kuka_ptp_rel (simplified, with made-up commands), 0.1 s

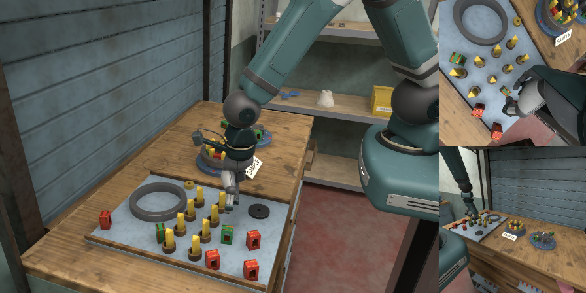R joints -31 28 119 33 109, 423 249 89, -13 59 -80, 17 -78 -60, 8, tips 18 33 110, 17 69 107, 6 43 74. Torso joints 656. Base. Camera 270 846 571, 25 -85 -46, -95 -30 3

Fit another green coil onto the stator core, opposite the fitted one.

GRIP(12.8)
SET_thumb({thumb_x -2.1, thumb_y -5.2, thumb_z 5.5})
